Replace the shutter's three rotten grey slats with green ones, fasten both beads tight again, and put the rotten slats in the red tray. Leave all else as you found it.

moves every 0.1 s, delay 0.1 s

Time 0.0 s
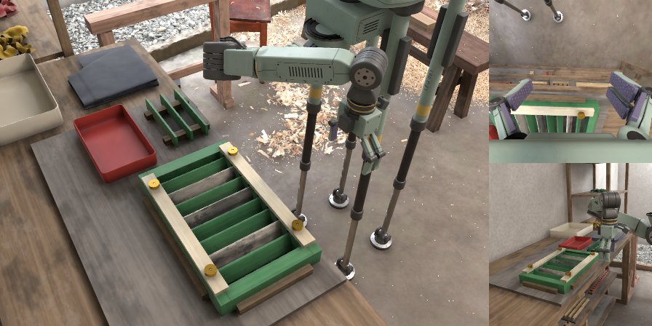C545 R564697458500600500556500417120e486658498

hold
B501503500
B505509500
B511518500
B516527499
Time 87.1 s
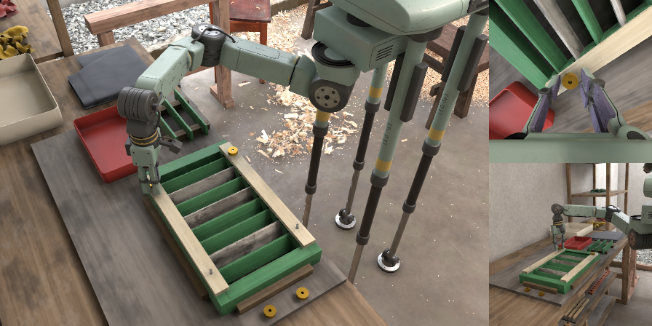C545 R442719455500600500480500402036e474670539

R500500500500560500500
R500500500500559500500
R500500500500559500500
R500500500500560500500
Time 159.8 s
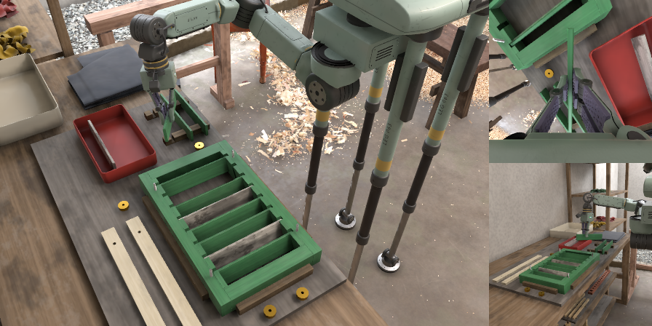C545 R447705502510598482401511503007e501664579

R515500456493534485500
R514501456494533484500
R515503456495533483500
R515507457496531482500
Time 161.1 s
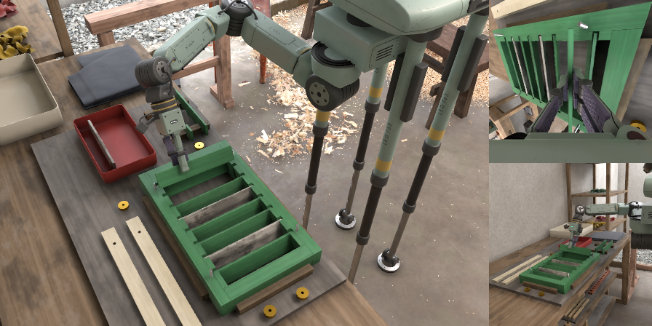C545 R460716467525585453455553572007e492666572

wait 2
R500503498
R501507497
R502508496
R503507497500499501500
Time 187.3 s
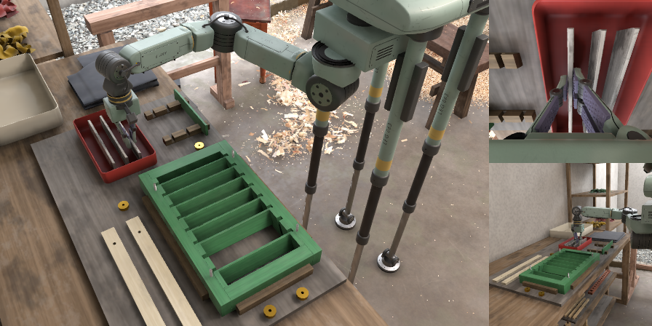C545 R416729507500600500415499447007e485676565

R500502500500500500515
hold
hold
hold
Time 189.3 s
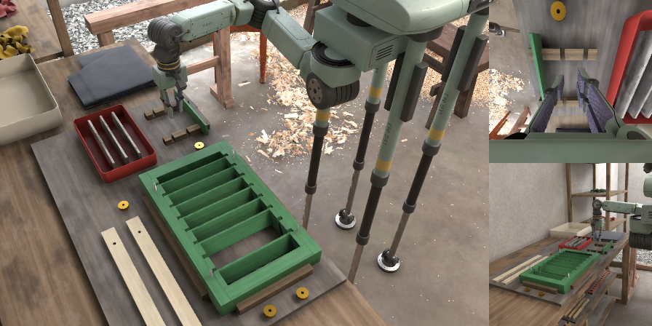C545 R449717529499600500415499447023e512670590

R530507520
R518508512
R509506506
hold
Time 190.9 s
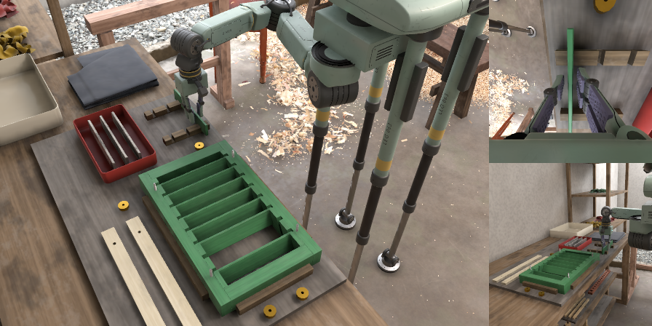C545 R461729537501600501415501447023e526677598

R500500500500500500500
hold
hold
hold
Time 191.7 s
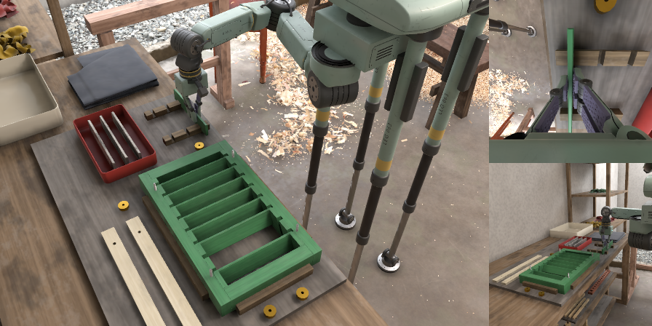C545 R461729537501600501415501447007e526677598

R501463494499502500500
R503455487498506499500e499461491
R507458473497511498500e496456487
R510469460496515497500e488469485
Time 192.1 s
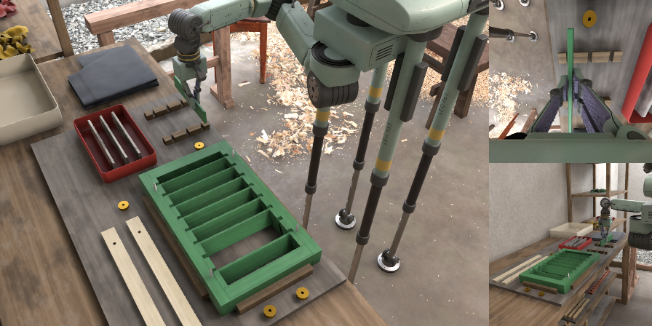C545 R462712533501600499412500452007e526667596

R511482450494519495500e479488486
R512491446494521494500e475494486
R512498446494521494500e477491484
R513500444494521494500e478488482
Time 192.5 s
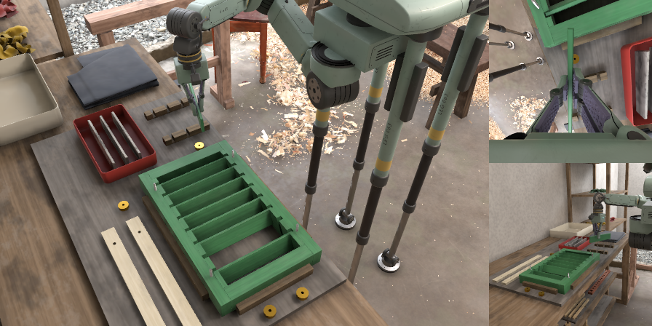C545 R467705511507599491402504479007e518658590

R513501444494521494500e475496482
R513501444495522493500e469507481
R513501444495522492500e467511479
R513500443495521492500
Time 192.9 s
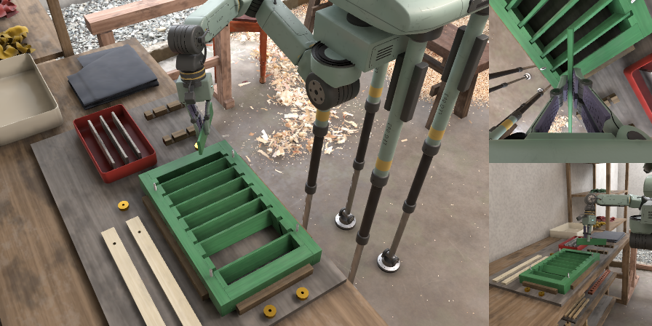C545 R473705488512597481401514510007e507656581

R513500443495521491500
R512500445495521491500e472506473
R512500445496520491500e471509471
R512501444496520490500e476499468
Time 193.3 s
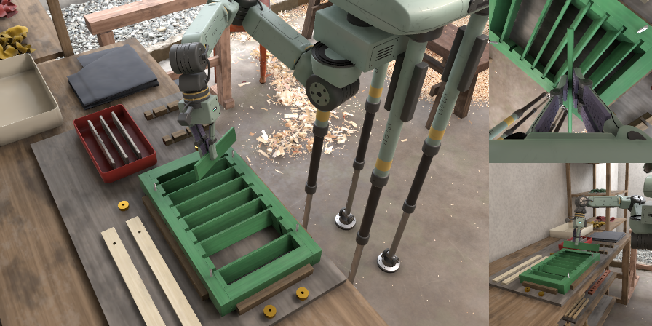C545 R478705464517594471412527538007e495656570

R512500445497520489500e478499467
R513500444497521489500e476506465
R512503445497520489500
R512506447497519488500
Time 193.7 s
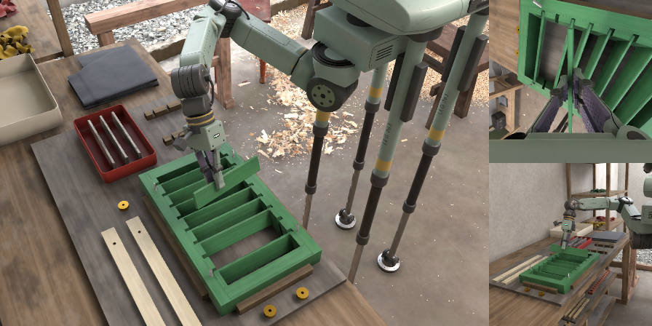C545 R484705440522590462432542560007e484657554

R510513453498516489500
R508520462498513492500
R504522478498508495500
R501520492
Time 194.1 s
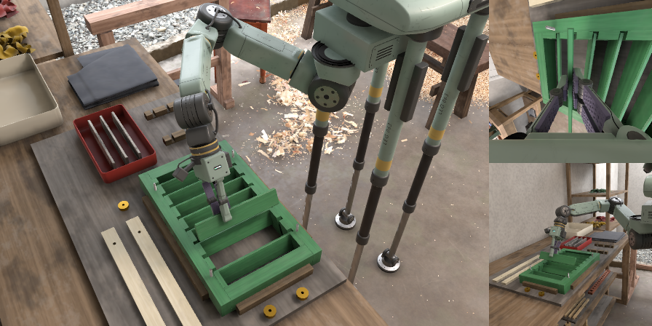C545 R489711421526585455453552572007e478657540

R499512500
R500505500
hold
hold
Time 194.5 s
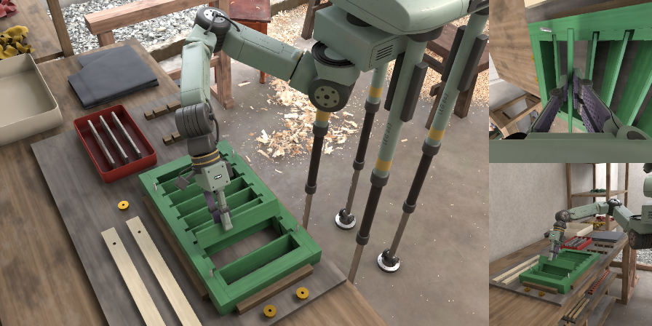C545 R489716420526585453455553572007e477659539

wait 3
R500504499500501500500
R501508497
R502509496500500500500
R502508497500499500500
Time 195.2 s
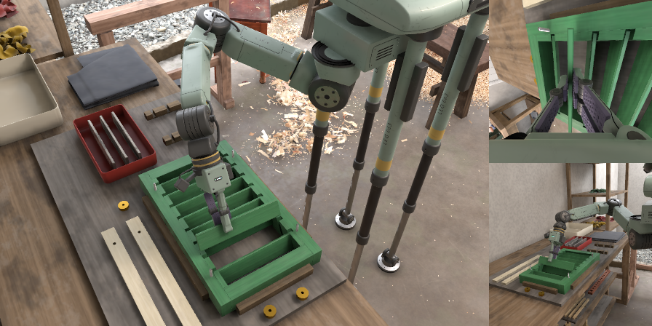C545 R489717420525585453455553572007e476660538

R503505499
R503504500
R502504499501500500500
R501506498501500499500
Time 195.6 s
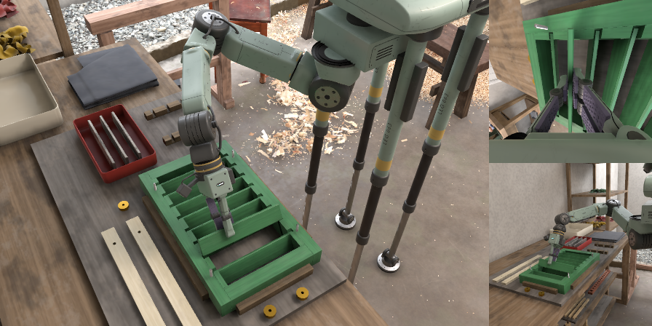C545 R490720419526585453455553572007e476661537

R501509496501499498500
R502512494
R504515492
R504517491501500500500
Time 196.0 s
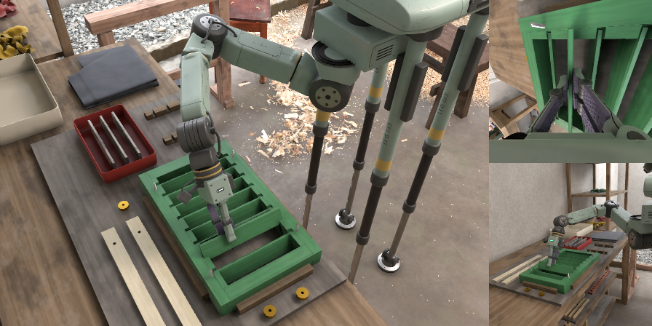C545 R491723417528585455455553572007e475663535

R504515492
R503511495
R502506498
hold
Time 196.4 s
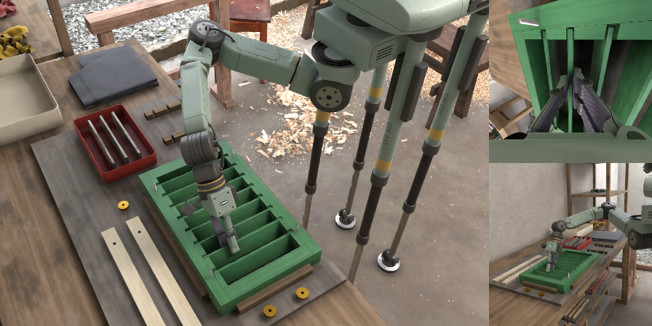C545 R493729413528585455455553572007e473664530

hold
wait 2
R499501500500500500515
hold
hold
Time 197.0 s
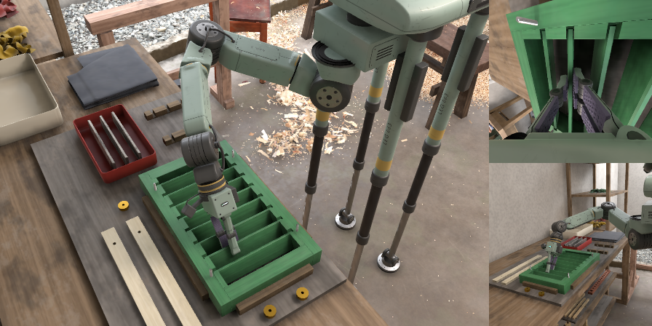C545 R493730413528585455455553572010e473665530

hold
hold
hold
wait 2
R498491505
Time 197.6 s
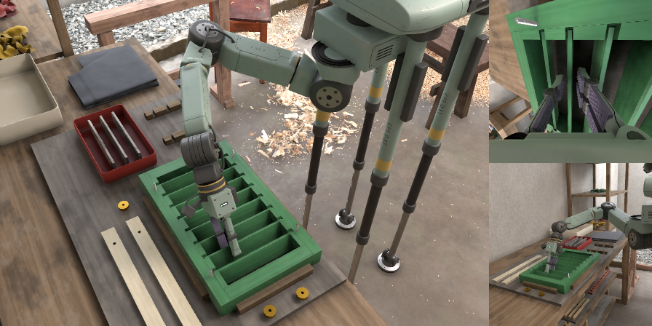C545 R493730413528585455455553572023e473665530

R494482510
R491472514
R490468516
R493470512
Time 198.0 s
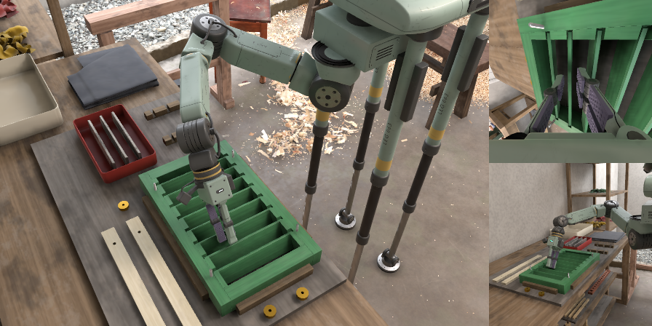C545 R490723417528585455455553572023e475662535

R496477505500499500500
R496486496500495503500
R494494489501490507528
R488499480502481513500
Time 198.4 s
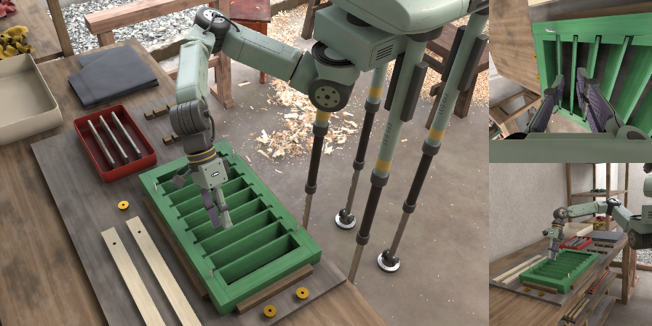C545 R487712419527586456450551570023e476659537

R482500472502471519500
R478500464503462522500
R475500460504458523500
R474502458506455522500
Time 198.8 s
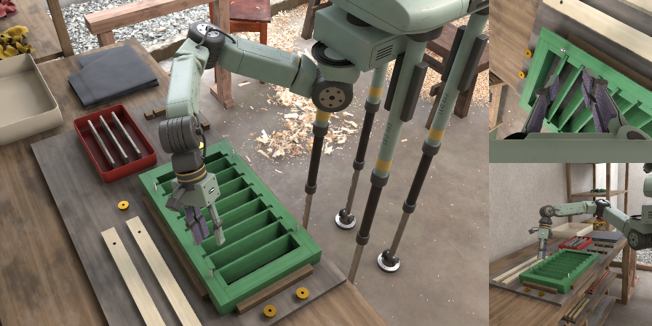C545 R479712406520594471413530538046e474659518

R474504458508454520500
R475509458509453517500
R476516461510456514500
R481526471508466510500
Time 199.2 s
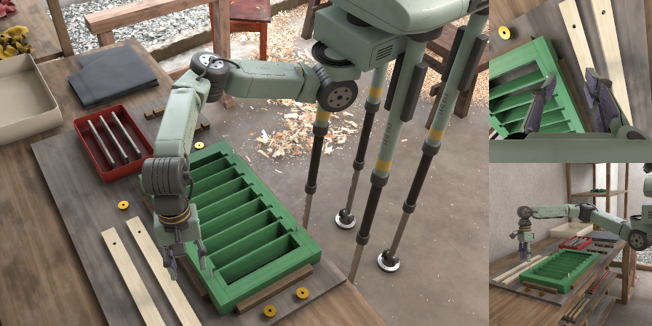C545 R469715388507599492404505474051e478661486

R488531481506477507500
R493529491503488504500
R497522496
R499511500
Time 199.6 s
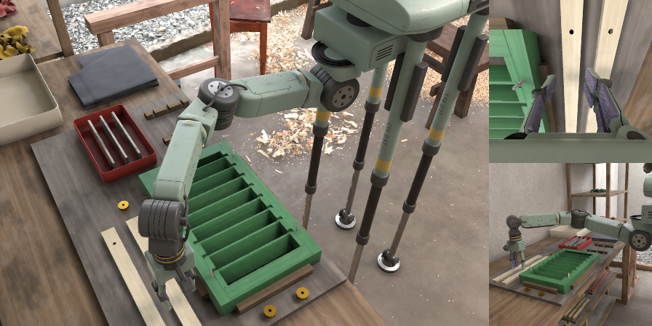C545 R464725381501600501415501447051e484668469

R500504500
hold
hold
hold
R500507500
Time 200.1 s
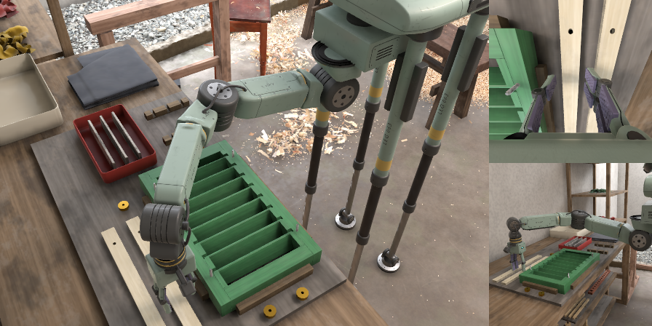C545 R464728381500600500415500447051e483669469

R500514500
R500516500
R500513500500500500460
R500508499499500500460
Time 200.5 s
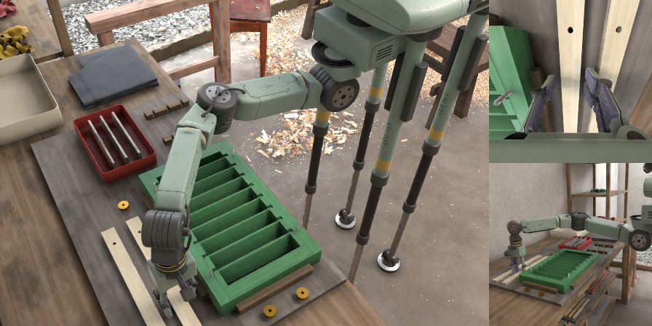C545 R464733381500600500415500447051e483671470

R500504499500500500460
R500501500500500500460
R500500500500500500462
hold
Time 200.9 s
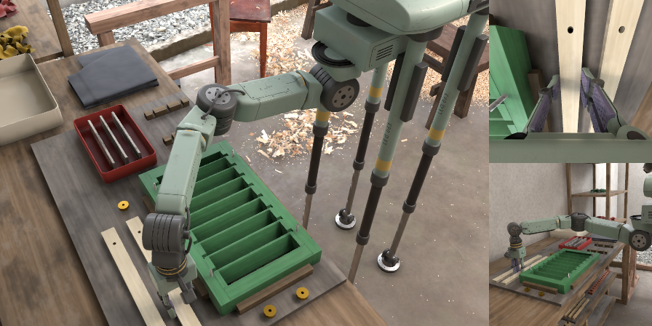C545 R464735381500600500415500447034e482673469

hold
hold
hold
R500489500
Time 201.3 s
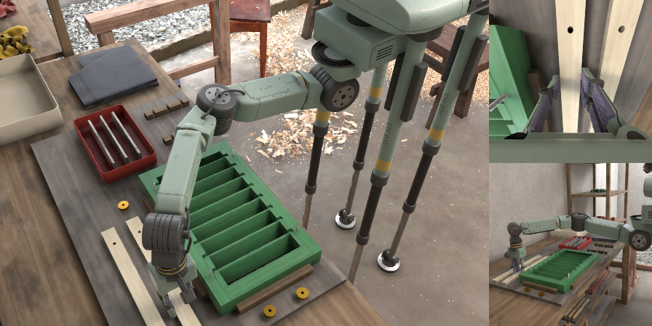C545 R464735381500600500415500447034e482673470

R500477501
R500462503
R500454507
R501455517
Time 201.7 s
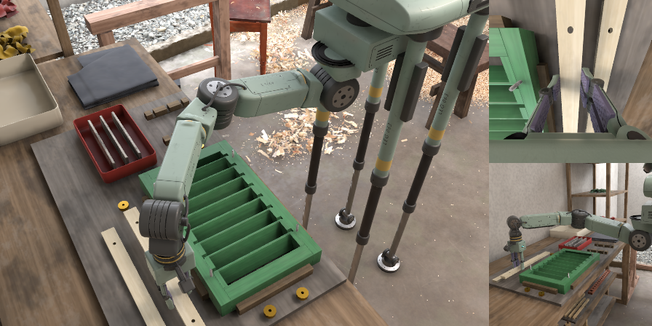C545 R464723382500600499415500447034e483668470

R502464528
R503481539
R503494544
R502502537
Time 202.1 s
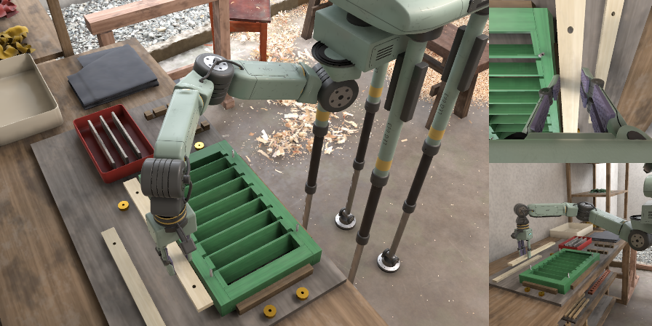C545 R465711395499600499415499448034e480659482

R501504525
R501504512
hold
hold
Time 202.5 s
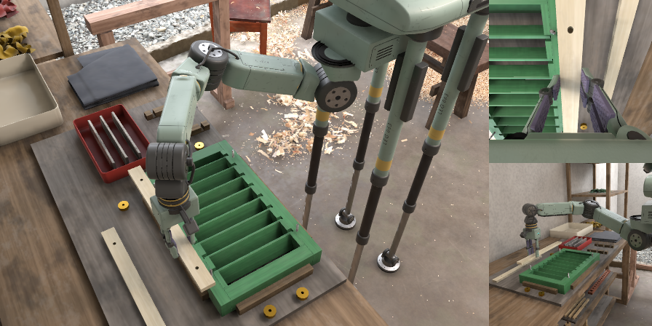C545 R465712404500600499415500448034e476658494

hold
hold
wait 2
R507501504
R515502508
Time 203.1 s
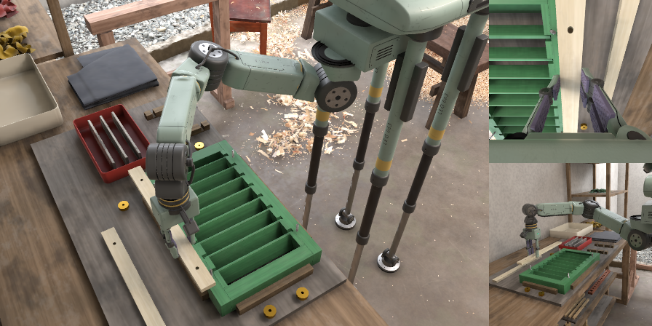C545 R466712404500600500415500448034e476658494

R516504509
R512505508
R507507505
R502507502
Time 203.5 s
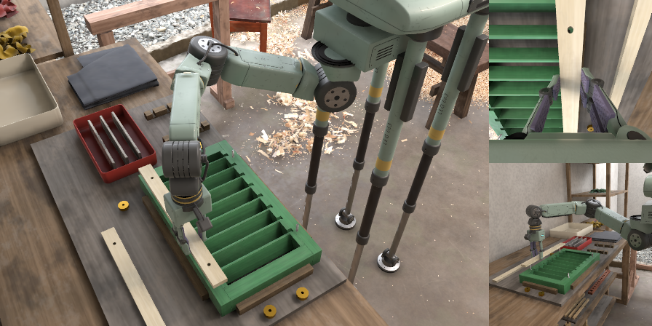C545 R471714407500600500415500447034e476657498

R500507500
R500508500
R500510500
R500511500
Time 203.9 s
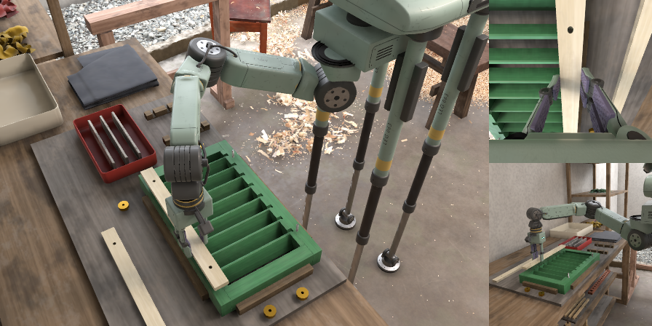C545 R472717408500600500415500448034e475659498

R500511500
R500510500
R500507500
R500504500
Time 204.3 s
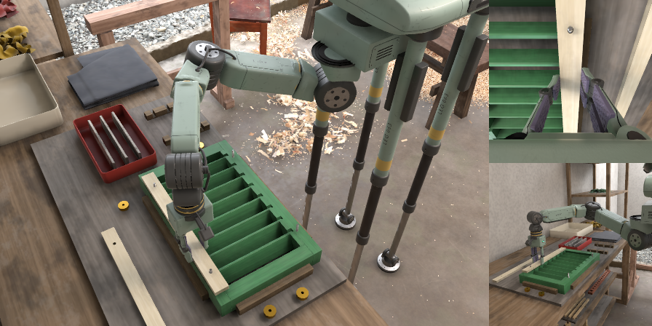C545 R472722408500600500415500447034e474661498

R500502500
hold
hold
R500501500500500500517
hold
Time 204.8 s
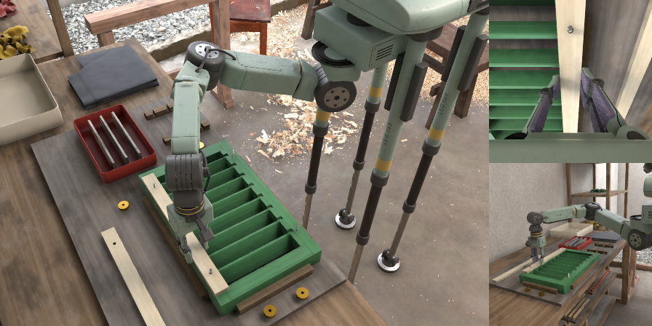C545 R472723408500600500415500447034e474661498

hold
hold
hold
hold
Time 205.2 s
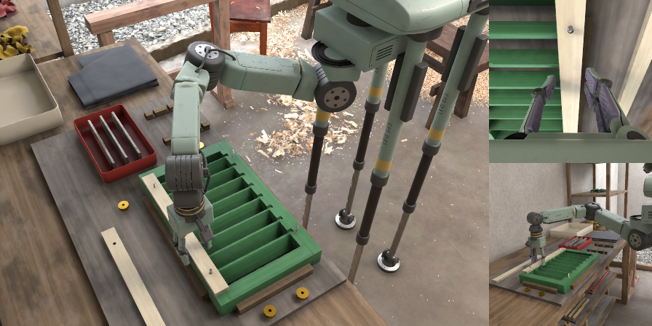C545 R472723408500600500415500447051e474661498

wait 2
R500491500
R499482498
R494478490
R489479480
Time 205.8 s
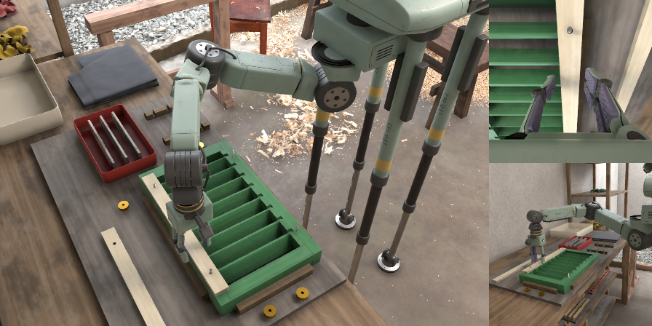C545 R472719408500600500415500448051e475660498

R481485470
R476491462
R474498457
R474502457500499501500
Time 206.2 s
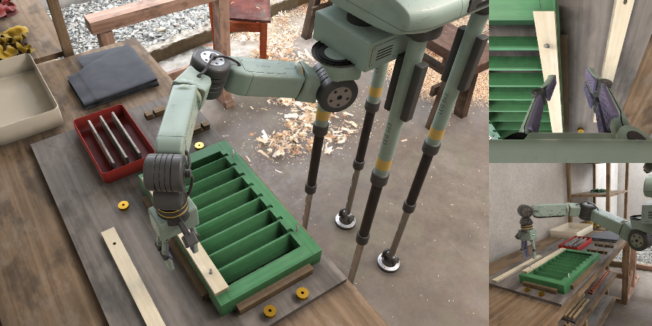C545 R464712395501600500415501447051e479660484

R478507464
R482510470
R483513473
R487520480
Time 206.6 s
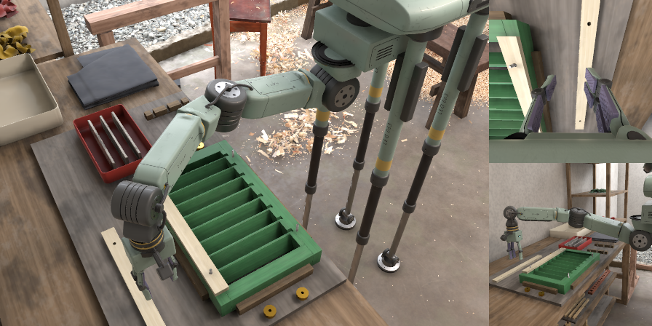C545 R455714380501600500415501447051e489666462

R491526485
R492527490
R497523494
R498515498
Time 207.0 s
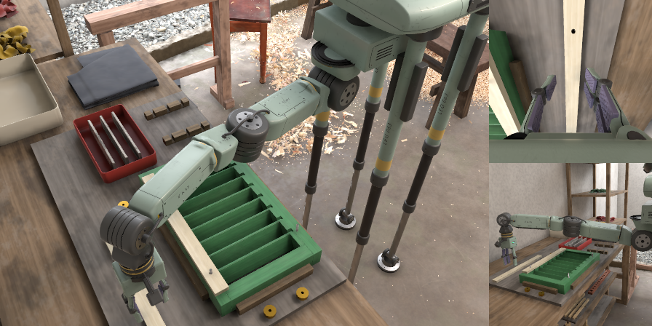C545 R451724373501600500415501447051e502674446

R498507500
hold
hold
hold
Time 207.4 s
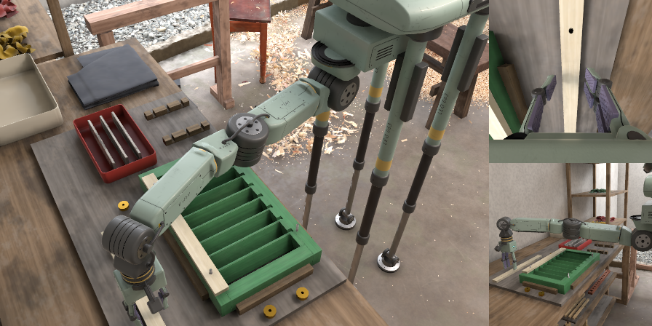C545 R450728372500600500415500447051e500676447

hold
R500506500
R500513499
R500515499
R501512499500501500460
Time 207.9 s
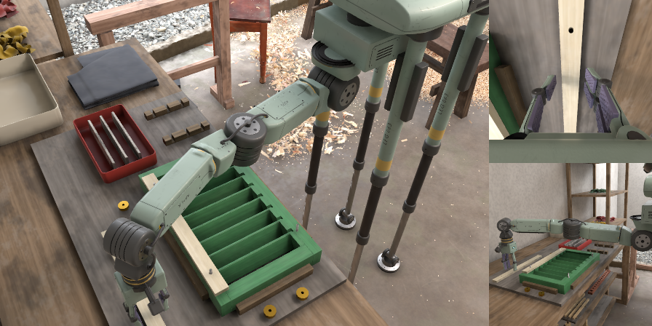C545 R450730372500600500415500447051e499677448

R500507500500501500460
R500503500500500500460
R500501500500500500460
R500500500500500500461
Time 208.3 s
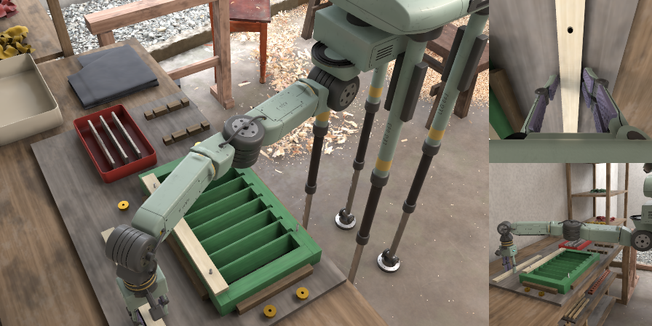C545 R450734372500600500415500447044e498679449

hold
hold
hold
hold
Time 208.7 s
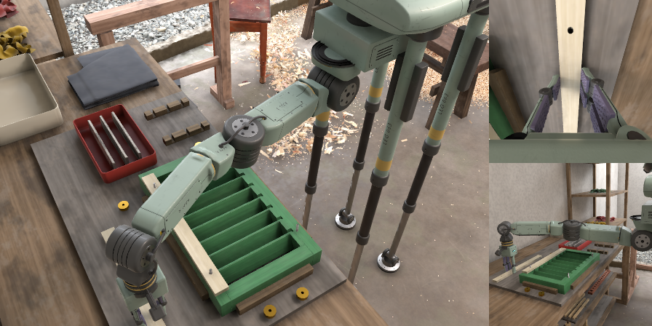C545 R450734372500600500415500447034e498679449

R500489500
R501476501
R504461504
R508455508
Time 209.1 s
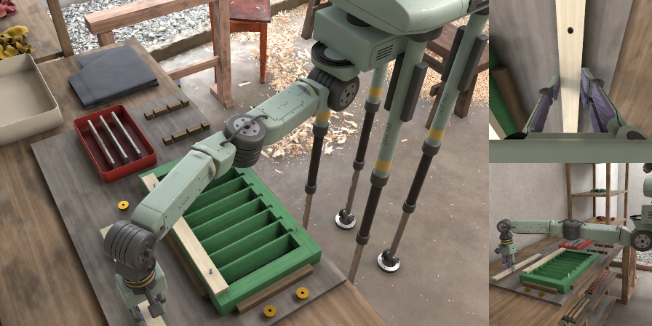C545 R450730372500600500415500447034e499677448

R513462514
R518477518
R520485519
R525488523
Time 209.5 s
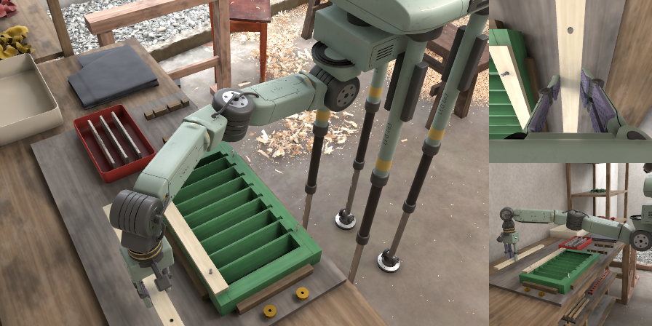C545 R456714377499600500415499447034e490666460

R534492531
R539496538e481482550
R541499540
R541500539
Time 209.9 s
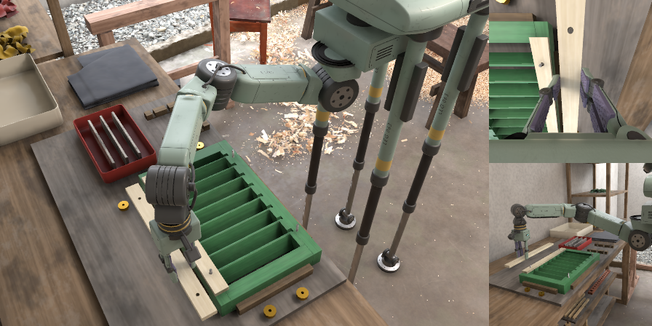C545 R469711390499600499415498447034e481659480

R542501539e489498537
R542500540e489504535
R540500538e493501531
R542500539
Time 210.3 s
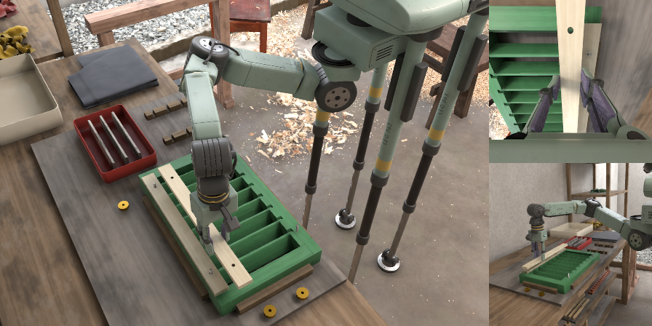C545 R487711407499600499415499447034e476656497

R542500538
R541500538e495509523
R539500537e494514519
R532502531
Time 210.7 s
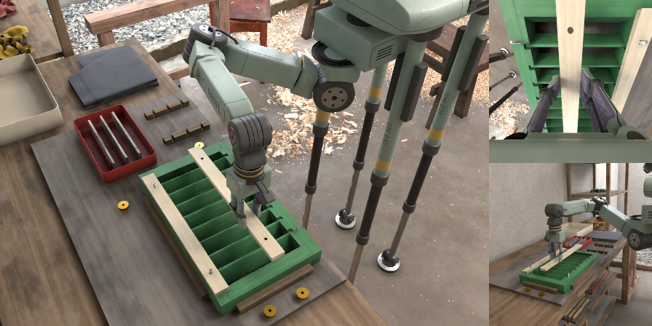C545 R504711424499600499415499447034e475656510

R524502522
R515502512
R506501505
hold
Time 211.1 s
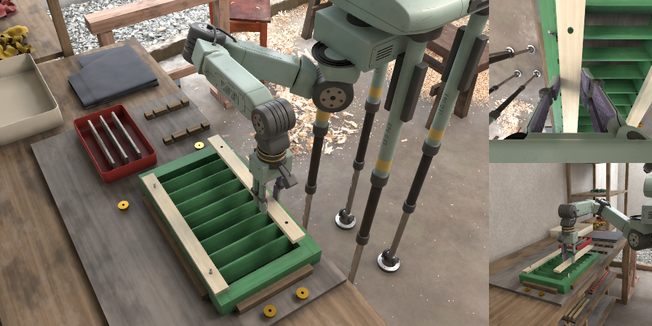C545 R515712434499600500415499447034e474657515

hold
hold
hold
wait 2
R508501504
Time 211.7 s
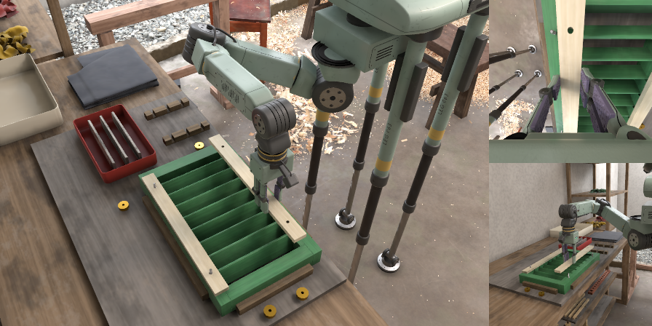C545 R515712435500600500415500447034e474657515

R515502508
R515503509
R513505507
R507507504
